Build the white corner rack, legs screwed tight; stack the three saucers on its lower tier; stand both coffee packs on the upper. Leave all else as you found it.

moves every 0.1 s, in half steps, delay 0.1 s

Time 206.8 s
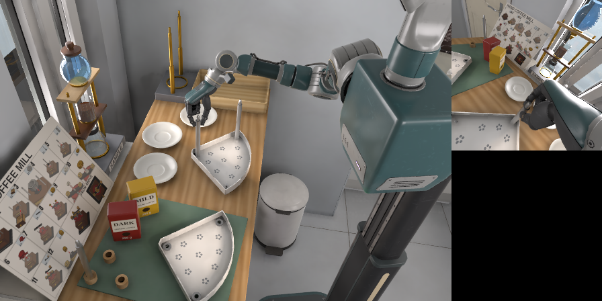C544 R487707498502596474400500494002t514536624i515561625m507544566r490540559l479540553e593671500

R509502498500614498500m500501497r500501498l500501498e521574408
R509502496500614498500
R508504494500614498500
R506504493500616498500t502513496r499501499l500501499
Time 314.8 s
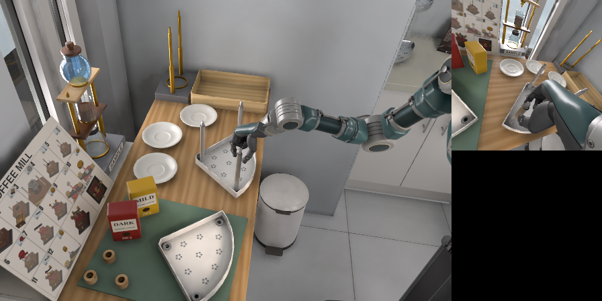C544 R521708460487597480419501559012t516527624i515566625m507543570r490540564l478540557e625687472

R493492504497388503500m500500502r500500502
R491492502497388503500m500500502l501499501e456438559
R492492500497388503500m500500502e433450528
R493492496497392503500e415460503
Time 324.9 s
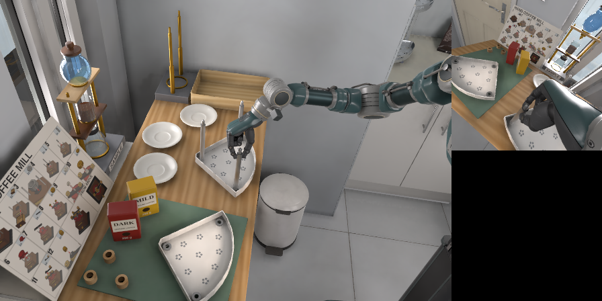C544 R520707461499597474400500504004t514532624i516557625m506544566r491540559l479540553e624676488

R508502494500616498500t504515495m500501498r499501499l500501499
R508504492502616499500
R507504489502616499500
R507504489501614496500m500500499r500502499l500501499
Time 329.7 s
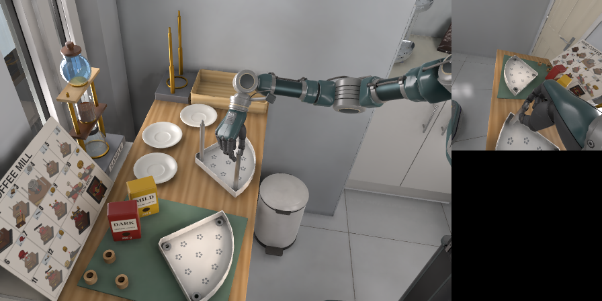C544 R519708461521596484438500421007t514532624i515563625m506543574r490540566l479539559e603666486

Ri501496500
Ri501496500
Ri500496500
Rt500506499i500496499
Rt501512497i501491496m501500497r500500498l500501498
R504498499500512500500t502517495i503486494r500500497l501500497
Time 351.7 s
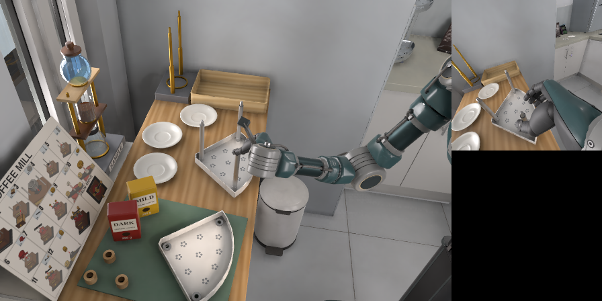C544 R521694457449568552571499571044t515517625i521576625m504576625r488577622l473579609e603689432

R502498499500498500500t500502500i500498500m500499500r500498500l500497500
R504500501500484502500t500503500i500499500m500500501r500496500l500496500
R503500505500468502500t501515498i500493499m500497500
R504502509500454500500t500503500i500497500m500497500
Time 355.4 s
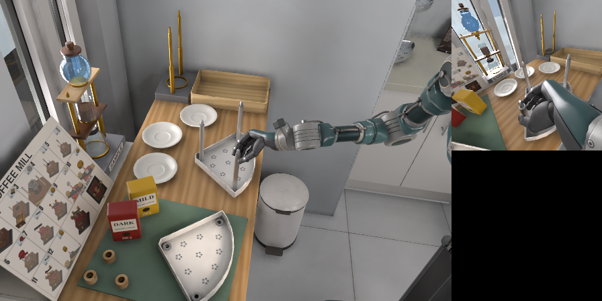C544 R520709461433568471460500592016t516530624i521563625m504559625r488559622l472562609e641687475

Rt500499500i500496500m500497500r500495500l500496500
R502502499500504500500i500496500m500500499r500495500l500496500
R502504499500508500500t500499500i500496500r500496500l500496500
R502504499500516500500i500496500l500496500
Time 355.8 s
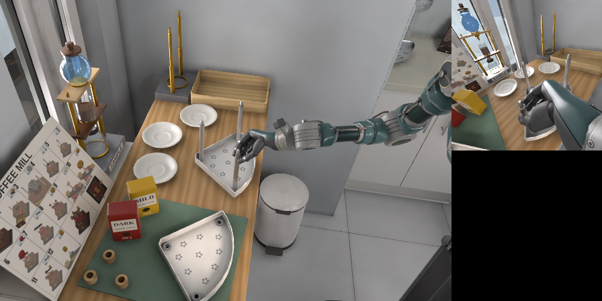C544 R520709461433568471461500592013t515529624i521559625m504556626r488553622l472557609e641687475

R500504498500522500500t500509498i500497499m500497499r500499500l500498500e490516466
R503504497500528500500t502525492i500490496m500493498r500501500
R503504497500532500500t505539483i499483492m501489496r500501500
R503504497500536498500t505540480i499481490m501490495
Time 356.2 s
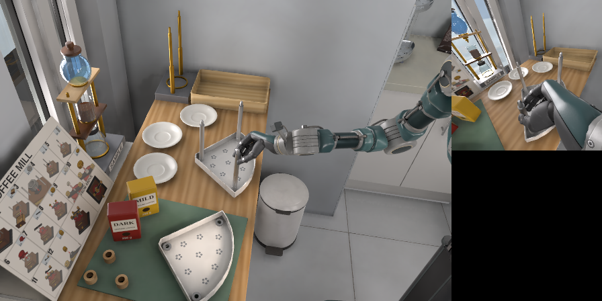C544 R520710461429568480474500596010t515530624i521556625m504555624r488551622l472553609e640691468

R503504497500536498500t506540480i498479490m501488494r500499500l501499500
R502504499502534499500m501486493r500498500
R504504499502530500500t507538481i502477490
R502504499500526500500t507537481l500499500e477506467
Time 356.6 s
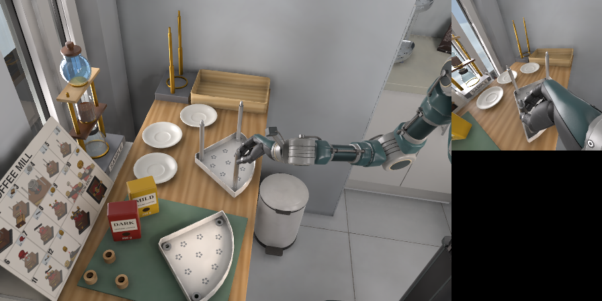C544 R520709460427568498497500600008t514534623i521557625m504556626r488551622l473553609e635695456

R502502500500520500500
hold
R501504502
Ri501476489m499484492
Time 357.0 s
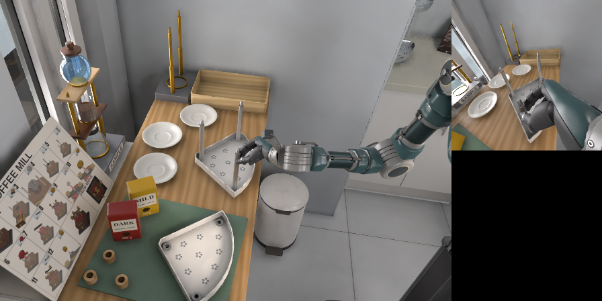C544 R520709460427568507510500599008t514534623i519558626m506556626r488550622l472552609e632696450

hold
hold
R500502502500510498500i500477489m497483491e485498502
R500502500500520498500e472496505
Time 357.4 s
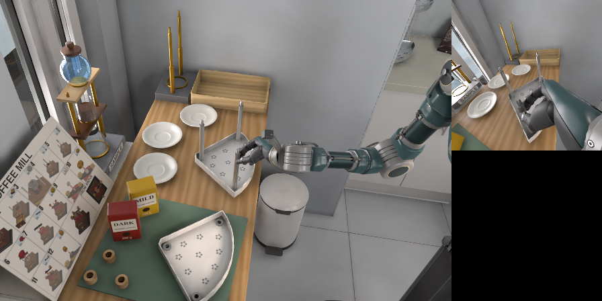C544 R521709460427568509512500599007t514534623i520557626m507556626r488550622l472552609e631696450

R500504500500524498500e465494508
R500504498500522500500t509537482m503488493e467492508
R500504500500514500500
hold
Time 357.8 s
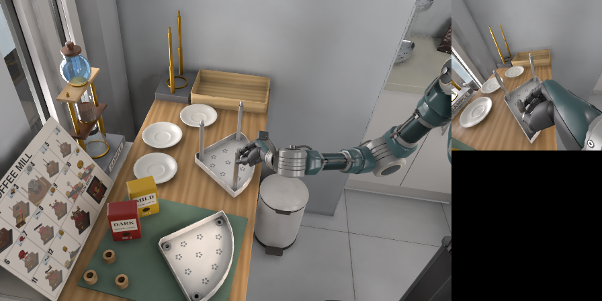C544 R521709460429568518525500597006t513535623i519557626m501554625r488550622l472552609e626695451

hold
hold
R501502502500508500500
R502502500500516500500
R500502498500522500500
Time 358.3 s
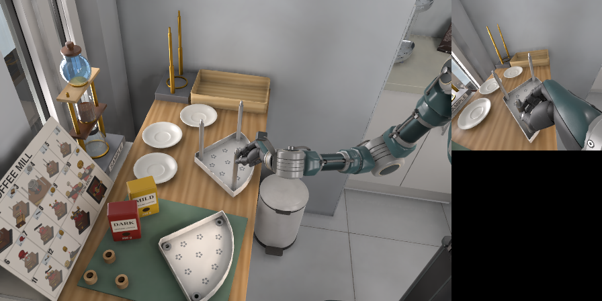C544 R521710460430568521529500596005t515535623i519557626m502552625r488550622l472552609e623694449

R500502498500526500500t505532484i500475488m502492497r500499500l500498500
R502500492500526500500t504526485i500478490r500501500l500501500
R502498490502526499500
R501498494t503526484m500496498
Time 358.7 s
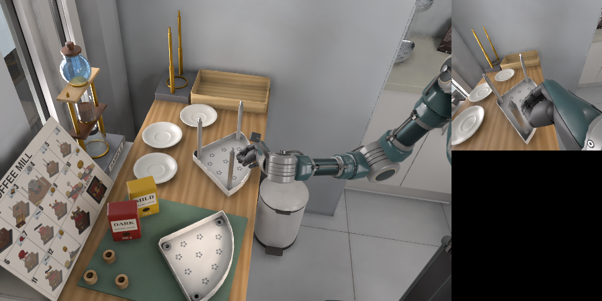C544 R520710461434568531543500590000t517548620i521554625m505544621r488549622l472551609e619694444

R500498498500508500500i497477489
Rm499496498
Rt503525485i497478489
Rt501518490i498483492m499499500
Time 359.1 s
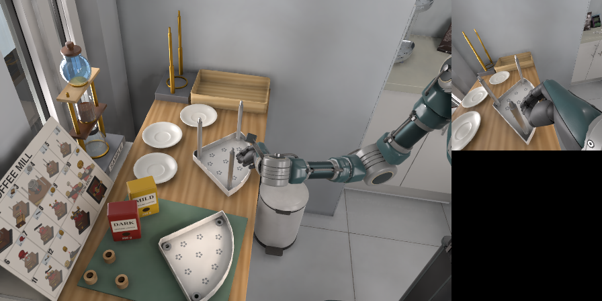C544 R521710461437568537550500587000t517548620i522554625m506544621r488551622l472553609e616694441

R502492499500494500500t501514492i498486494m500501501r500501500l500501500
R502476500500480500500t500501498i499496498m499509503r500507501l499507501
R503460505500464500500t498482502i500512501m499522505r500514501l499514501
R502456507500452500500t498473503i501517502m499527505r500516500l500516500
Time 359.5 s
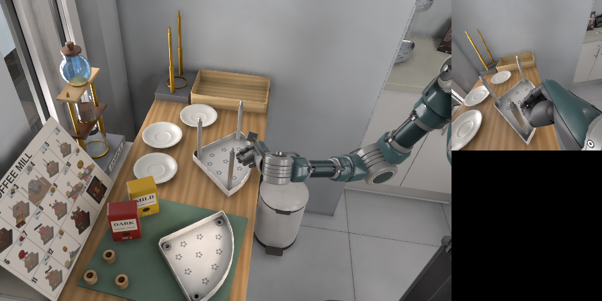C544 R520707461434569531542500591000t516547620i522554626m504546622r488554622l472556610e620694445

R500460506500446502500t498475503i501516501m500519502e546496578
R497470505501444502500t499485502i500511500m500510500r500509499l501509499e547488584
R493478504501442502500t500495501e546482586
R492484506500444500500r500504500e544474586
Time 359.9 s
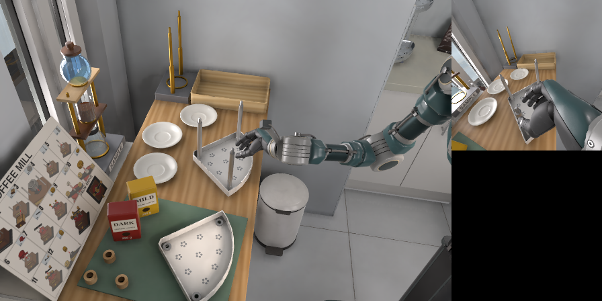C544 R520701461428568508511500599033t514522623i522571627m504569626r488568622l472570609e627693457

R492486506500444500500t500501501i499500500e539466590
R490486506500444502500e534458593
R490488506500444502500t500501500i499499499e528448594
R490486506500444502500t501501500i500499499e521438596
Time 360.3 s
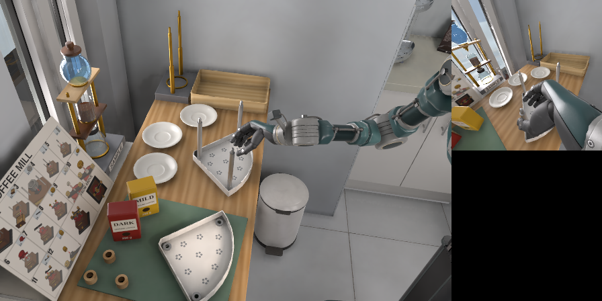C544 R518698461431568476467500595036t514521624i521573626m503571626r488572622l472574609e635684479

R490486506500444500500
R489488503500442500500
R487486503500442500500
R489490503500444500500
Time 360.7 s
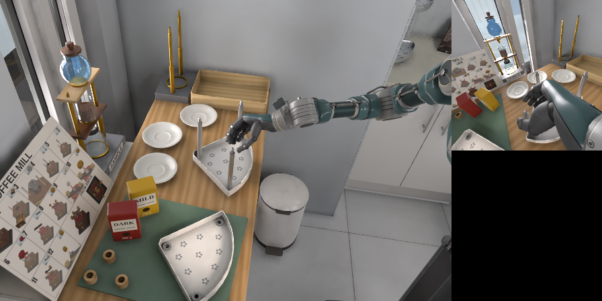C544 R516696461446568451433500574035t515522624i521572625m503571626r488572622l472574609e636669497

R491494502500446500500
R496498501500454500500e469400558
R497500503500460502500
R497502503500466500500
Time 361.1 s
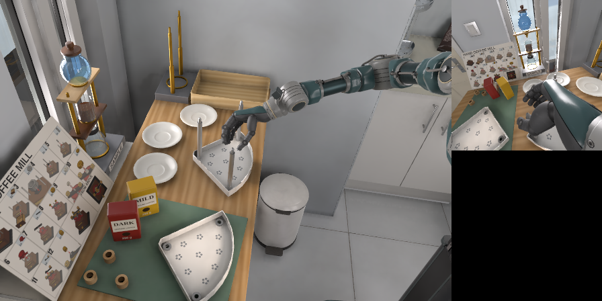C544 R515695461464568437413500550035t515522624i521572625m503571626r488572622l472574609e632655507

R497502505500468500500
R498500501500468500500
R498500500502468500500
R500502494500462500500e479542476
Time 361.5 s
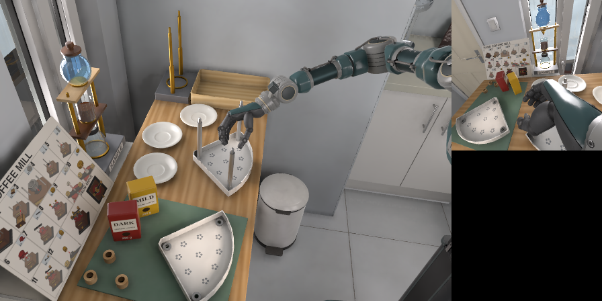C544 R515696462479568430404500529035t515522624i521572625m503571626r488572622l472574609e626644511

R497502495500454500500
R498506493500446500500
R495506495500444502500
R497518495500444502500
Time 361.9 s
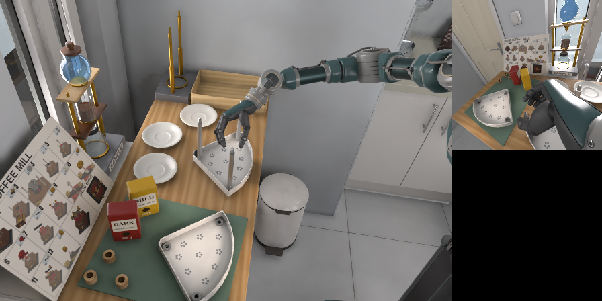C544 R515697462505568427400501494035t515522624i521572625m503571626r488572622l472574609e616654503

R497536495500448500500
R500548494502454500500
R502552492502462500500
R503540495502474500500
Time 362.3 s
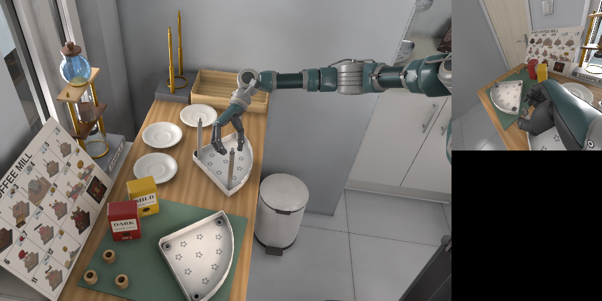C544 R514704462527568432407500464035t515522624i521572625m503571626r488572622l472574609e603657494

hold
hold
hold
hold
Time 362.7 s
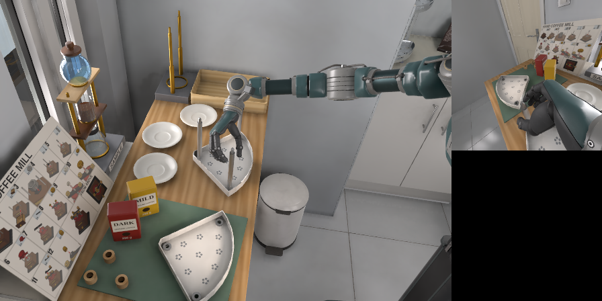C544 R514709462534568435412500453035t515522624i521572625m503571626r488572622l472574609e596658489

R499500496t500502500i500497500m501496499r500497500l500497500
R497502495t500504500i500495500m501494499r500495500l500495500
Rr500495500l500494500
Rt500504500i500495500m500495500r500495500l500495500
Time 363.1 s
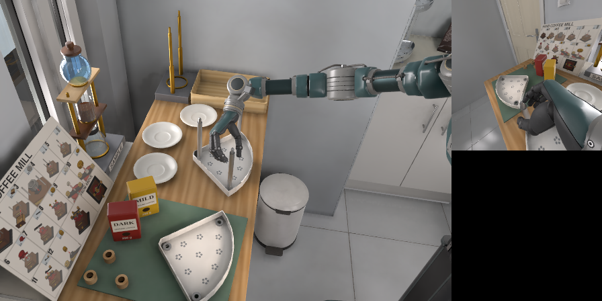C544 R514709462534568436412500453031t515523624i521569625m504568625r488570622l472571609e595658488

Rt500503500i500495500m500496500r500495500l500495500
Rt500503500i500495500m500496500r500495500l500495500
Rt500504500i500495500m500495500r500495500l500495500
Ri500495500m500496500r500495500l500495500
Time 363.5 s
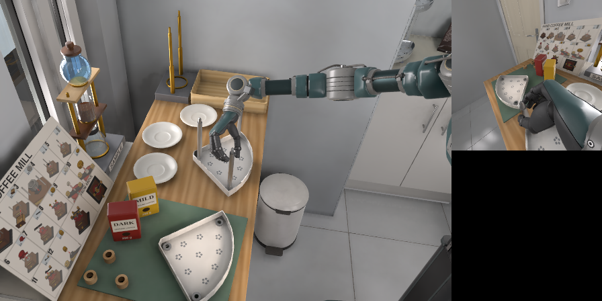C544 R514709462534568436412500453020t515528624i521563625m504562625r488563622l472564609e595658488

Rt500504500i500495500m500496500r500495500l500495500
Rt500499500i500494500m500495500r500495500l500495500
Ri500494500r500495500l500495500
Ri500494500m500498500r500494500l501495500
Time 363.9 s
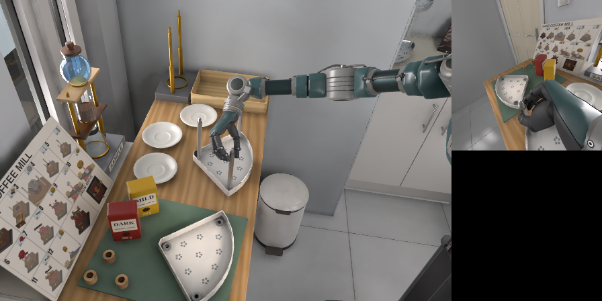C544 R514709462534568436412500453013t515529624i521557626m504557625r488557622l472558609e595658488

R504500499500504500500t500508498i499496498m500498499r500495500l501495500
R506502501500508500500t502525492i499489495m500495497
R507504504500516500500t504538483i498483490m500491495
R505504505500522500500t504539481i498479489m500489494
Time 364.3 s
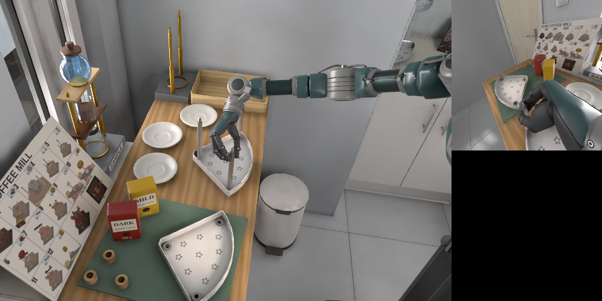C544 R514709462533568435410500455010t516531624i521555625m504556625r487552622l473553609e597658489

R503504505500530500500i496478489m501487494r500498500l500499500
R502504507500534500500m501486493
R505506505500536500500t504535483m502485493e558502533
R505506505500536500500t505534483i496477488m501484492
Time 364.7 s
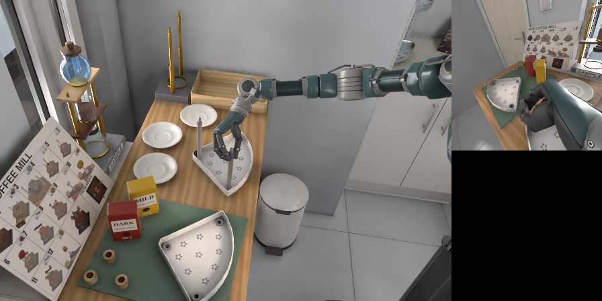C544 R514710462518568429403500475007t515535623i523555626m503558626r487550622l473552609e609660496

R505504505500534498500
R503504505500530498500
R503506505500524500500
R503506505500518500500t508534484i497476488m501481491
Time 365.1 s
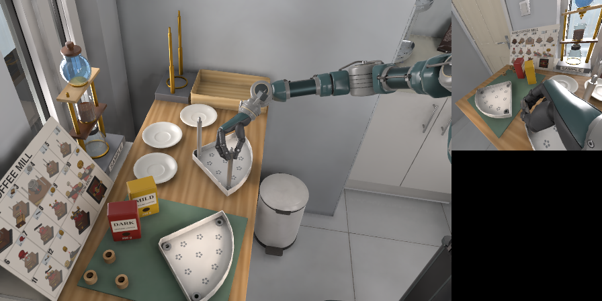C544 R514710462505568427400500493007t513535622i522555625m504559626r487549622l473552609e616659500

R502506507
R502506507500506498500
hold
hold
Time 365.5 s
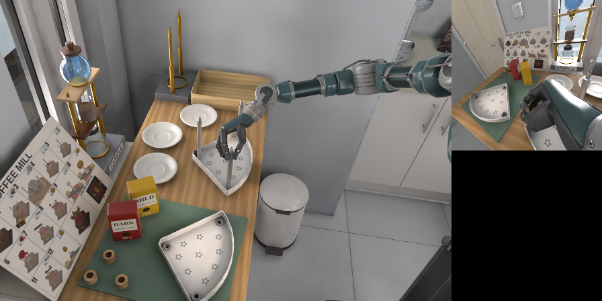C544 R514710462499568427400500501006t513535623i522554625m500558626r487549622l473552609e619659501

R502506507500510498500
R504506507500518498500
R504506507500520500500
R505506505500518500500t508534483m505482490
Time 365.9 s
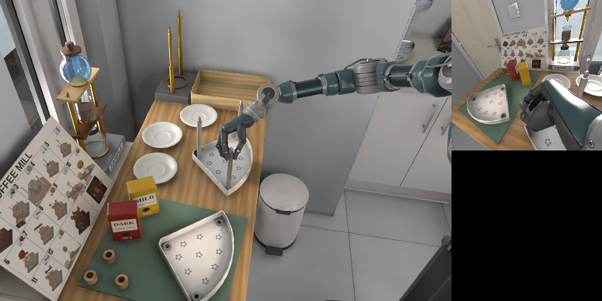C544 R514710462495568427400500506006t513535623i522554625m500558626r487550622l473552609e620658502

hold
R505506505500506498500
hold
hold
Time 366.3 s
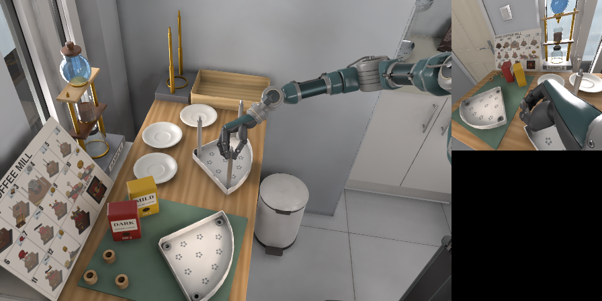C544 R514710462490568428401499514006t516535623i522553625m503558626r487549622l473551609e622657503

R504504499500496498500t504526489i498484492m502486493
R504504499500490498500t501510497i499494498m501495498
R503502497498486500500t500499500i501500500m499500500l500501500
R505502497498486500500i504499500m499501500r500502500l500502500
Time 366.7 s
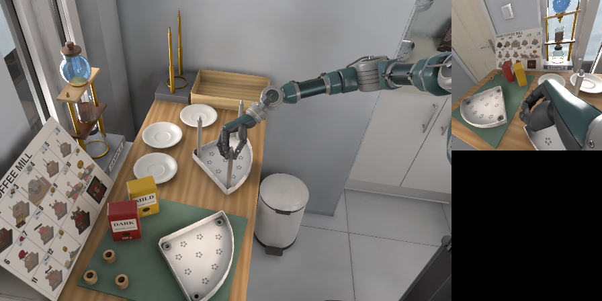C544 R514710462492569428401499511007t516534623i518555625m505558626r488549621l473551609e621657503

R505498495498488500500t499498500i501500500m499502500r500503500l500503500
R505492497500492500500i501501499m500502499r500504500l500503500
R504482499t499495499i501507499m500505499r500508500l500506500
R503472503t499490500i500516499m500511499r500513500l499513500
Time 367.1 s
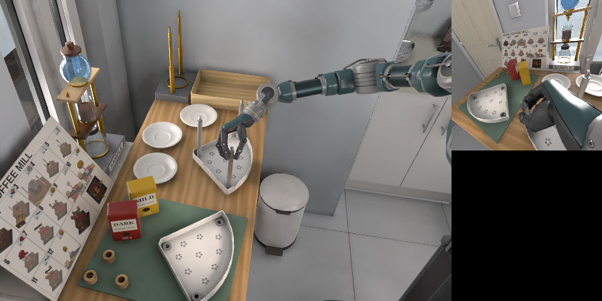C544 R515709462498568427400500502013t516532624i522557626m503562626r488552622l473555609e620658502

R504458509500502500500t499486501i500520499m501516500r500523500l499518501
R504448516500504500500i499516500m501512500l500515501
R506440518500508500500i499507500m501506500l500512500
R506444516500512500500t500498500l501507499
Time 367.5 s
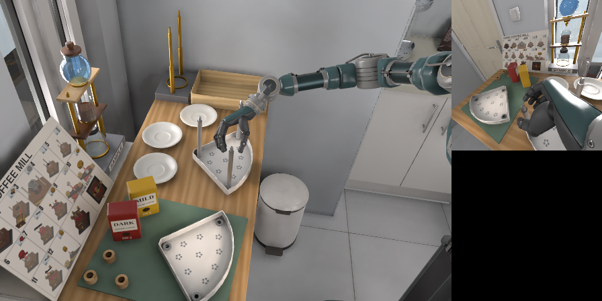C544 R515703464497568427400500503041t515519624i522575625m504576625r487572622l472571610e621655505

R506462508
R504484501500504500500
Rl500501500
hold
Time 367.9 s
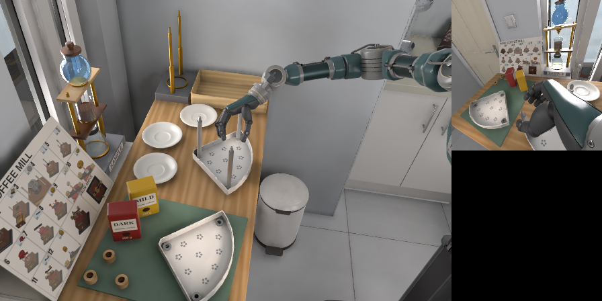C544 R516695467493568427400500509044t515518624i521577625m504577625r487576622l473578609e624650508

hold
R489500479513506499500t500506500i500495500m500495500r500494500l500494500
R475498459523512498500t500512500i500490500m500489500r500489500l500488500
R470488439528514505500i500489500m500488500r500488500l500488500e467466506
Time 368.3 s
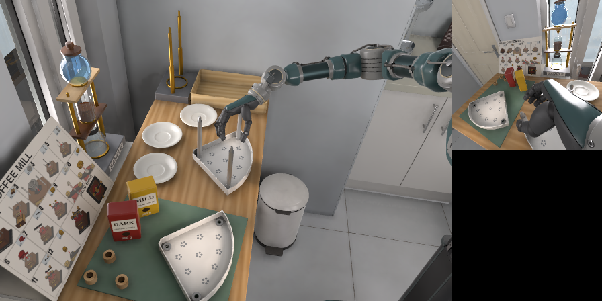C544 R515696466493570429401500510043t515518624i521576625m504576625r487575622l472578609e623649508

R476484432528514511500t500501500i500498500m500499500r500496500l500496500
R484484424527510517500t501510497i499495499m500498499r500497500l500497500
R495498408524506520500t500501500i500499500m500497500
R506516396523502522500t500502500i500497500m500496500
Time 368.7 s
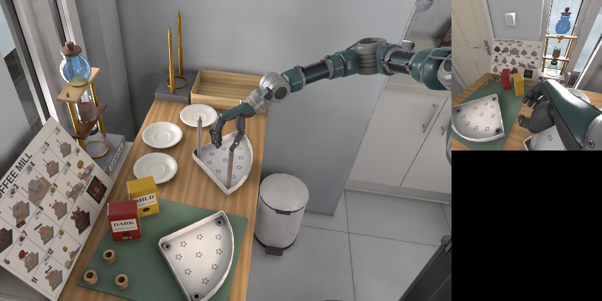C544 R509694454482581444402491518026t515527624i521568625m504568625r487566622l472568609e617646508

R515540394527504523500t500499502i500498501m500497501
R518556397531508524500t501513497i500493499m500497499
R521566394532508527500t500501500i500499500m500499500
R521566386536508530500i500500501
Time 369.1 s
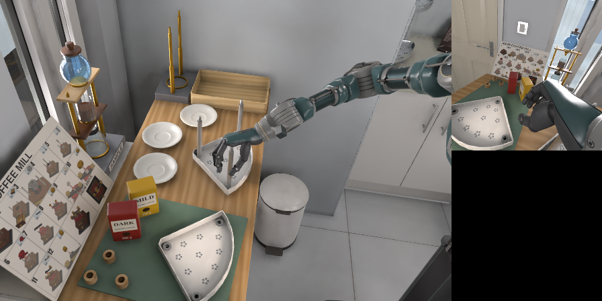C544 R510700434468586460405473517017t515532624i521563625m504564625r487564622l472566609e617663497

R520560379537506526500i500502501
R520550379536506521500
R516534389531506514500e499558392
R514526403527508509500e491540405
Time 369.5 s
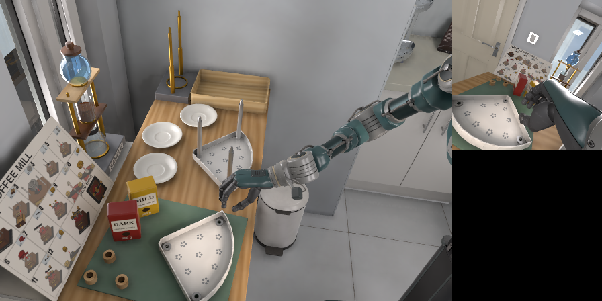C544 R514713408450585484413451511017t515531624i521563626m504563625r487564622l472566609e621688467

R508528428524508504500
R507544448521510499500
R504566468516510496500
R503580480510508494500
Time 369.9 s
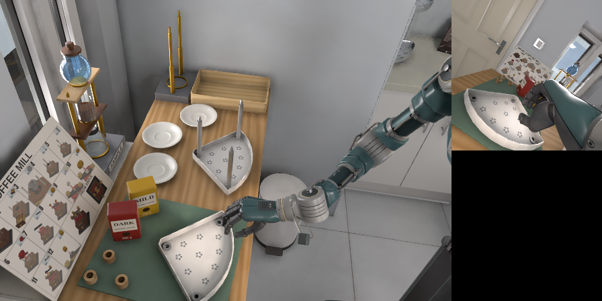C544 R516720396448585501415448509017t515531624i521563626m504563625r487564622l472566609e619693452

R500578492505502495500e488502481
R499562496503500497500e484496496
R500534500e487496501
hold
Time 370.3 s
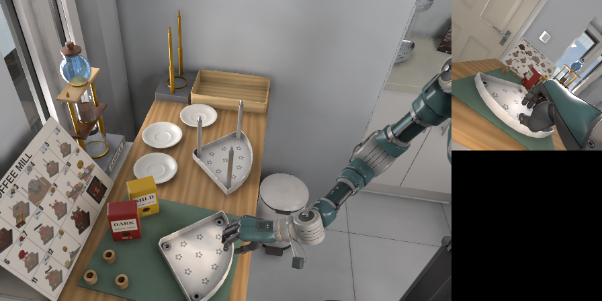C544 R515733394450587505414450509017t515531624i521563626m504563625r487564622l472566609e618693450

hold
R503500497
R504514493500498500500
R506528485
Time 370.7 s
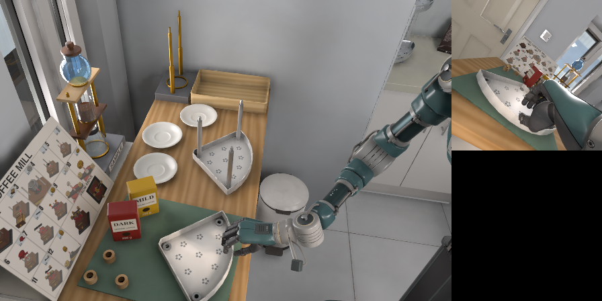C544 R516735394450587505414450509017t515531624i521563626m504563625r487564622l472566609e618693450

R505534487
R504532493
R502520499
R502508499
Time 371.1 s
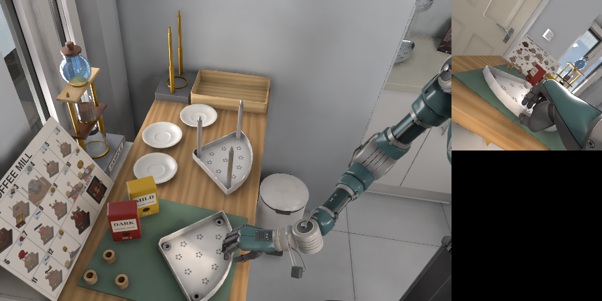C544 R516741392450587505414450508017t515531624i521563626m504563625r487564622l472566609e618693447

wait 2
Rt500499501
hold
R502500499
R502502500
hold
Rt500498500
hold
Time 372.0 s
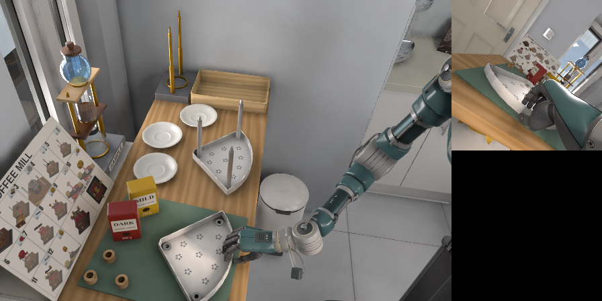C544 R516742393450587504414450508016t515532624i521563626m504563625r487564622l472566609e618693447

hold
Rt500504500i500494500m500495500r500495500l500495500
hold
Ri500494500r500495500l500495500
Rt500504500i500494500m500495500r500495500l500495500
Rt500504500i500494500m500495500r500495500l500495500
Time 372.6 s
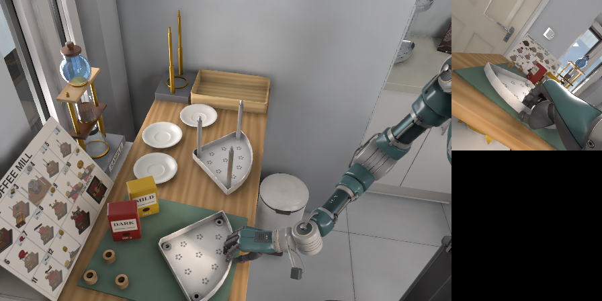C544 R516743393451587505414450508006t516536624i521556626m504558625r487558622l472560609e618693447

Ri500494499m500495500r500495500l501495500
Rt499499500i500499499m500495500r500495500l501495500
Rt500508497i499492497m500499499r500493500l500493500
Rt502524490i498485494m500496497r501496498l500495500
